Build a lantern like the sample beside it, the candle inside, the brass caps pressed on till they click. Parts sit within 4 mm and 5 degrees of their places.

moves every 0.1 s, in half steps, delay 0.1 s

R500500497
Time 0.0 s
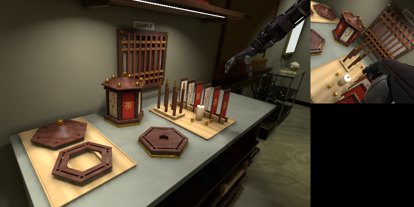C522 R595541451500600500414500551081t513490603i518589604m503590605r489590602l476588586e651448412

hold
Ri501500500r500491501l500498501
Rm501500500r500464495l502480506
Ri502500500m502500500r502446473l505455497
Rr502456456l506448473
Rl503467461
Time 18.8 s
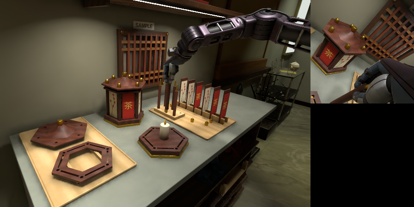C522 R516550432499600502453497588008t513529604i520547605m505551605r491535547l482535543e593491422

R452504405e439496433
R466514403e451504441
R483532403
R497548407
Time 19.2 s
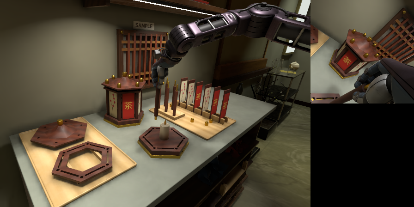C522 R505551412499600503452497588008t513529604i520547605m505551605r491535547l482535543e581490408

R506556421
R511560439t502513496m499491496r500501500
R510550465
R506538485e494514491
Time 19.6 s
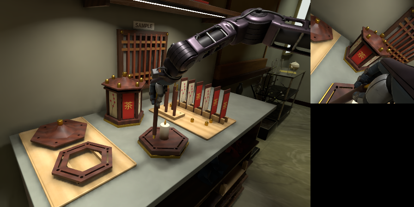C522 R505562396498600503452496588008t513529604i520547605m505551605r491535547l482535543e575496402

R502518497e496506495
R501504498
hold
hold
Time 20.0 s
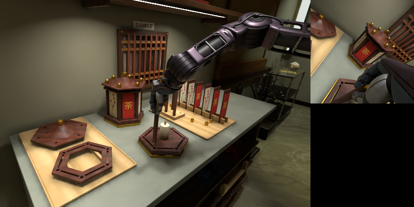C522 R506567394499600503452497588007t514529604i520547605m504551605r492536547l482535543e574498400

R499502494500500497500
R499506492501500496500t500513495
hold
R501500496
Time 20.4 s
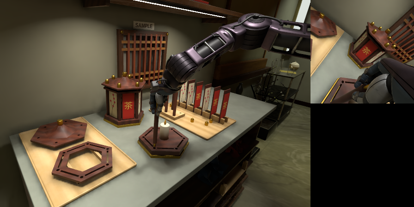C522 R505568393500600503452498588007t514529604i520547605m504551605r492536547l482535543e573499399

hold
hold
R502500497502500501500
hold
R502502497503500502500
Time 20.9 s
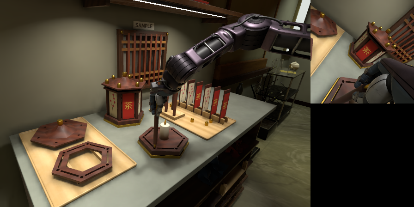C522 R505568393500600504452497588007t514529604i520547605m504551605r492536547l482535543e573499399

R501504498
R501506498
R500506497
R500508497t499513495
